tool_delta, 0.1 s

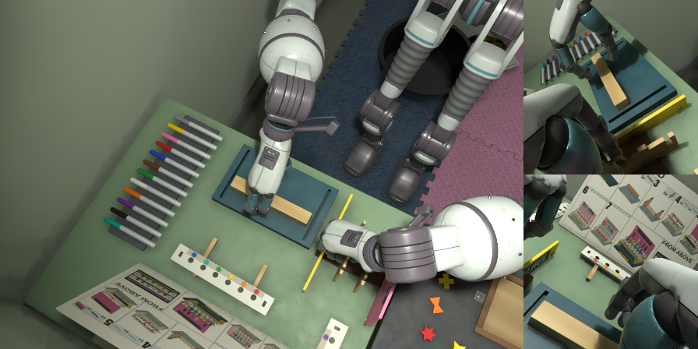R 9 1064 380, -1 100 -3, -47 -3 -88, 50, tips 22 23 153, 30 93 155, 6 93 154. L 173 1051 239, 15 99 -8, 87 -17 -47, 3, tips 21 -44 153, 30 -67 155, 6 -68 154. Camera 1147, -1 93 37, 100 1 0

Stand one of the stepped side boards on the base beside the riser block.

R484482464501509506501t500500500i500500500m500500500 L500500500500500500497t501487496i499510497m500502499
